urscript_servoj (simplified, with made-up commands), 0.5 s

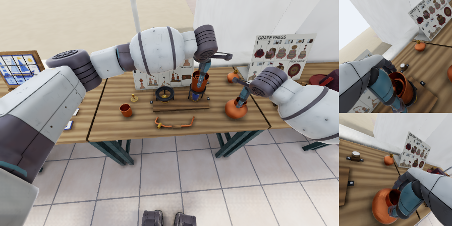R joints 65 60 -47 119 32 -89 76, 681 -352 110, 0 0 -100, 86 -51 0, 53, tips 22 20 153, 34 93 154, 9 93 154. L joints 102 20 -80 97 45 -81 66, 769 -118 190, -1 0 -100, -98 18 1, 108, tips 21 8 153, 34 -120 155, 9 -120 154. Torso joints 456. Base. Head 5 55. Camera 201 6 623, 58 5 -82, 9 -100 0
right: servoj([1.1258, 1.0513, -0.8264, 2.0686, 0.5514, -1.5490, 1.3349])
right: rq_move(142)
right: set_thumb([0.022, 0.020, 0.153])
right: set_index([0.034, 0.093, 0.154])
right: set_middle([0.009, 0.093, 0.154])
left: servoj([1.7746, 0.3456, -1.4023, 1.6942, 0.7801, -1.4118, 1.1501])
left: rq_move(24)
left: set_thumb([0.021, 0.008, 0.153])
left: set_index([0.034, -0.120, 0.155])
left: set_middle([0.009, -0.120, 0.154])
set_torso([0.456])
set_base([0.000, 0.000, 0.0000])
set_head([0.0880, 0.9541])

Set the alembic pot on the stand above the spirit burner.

right: servoj([1.1318, 1.0548, -0.8201, 2.0772, 0.5605, -1.5598, 1.3326])
right: rq_move(176)
right: set_thumb([0.023, 0.044, 0.149])
right: set_index([0.032, 0.080, 0.153])
right: set_middle([0.009, 0.080, 0.151])
left: servoj([1.8072, 0.3427, -1.3672, 1.7022, 0.8175, -1.4530, 1.1327])
left: rq_move(31)
left: set_thumb([0.021, 0.005, 0.153])
left: set_middle([0.009, -0.121, 0.154])
set_base([0.000, 0.000, 0.0004])
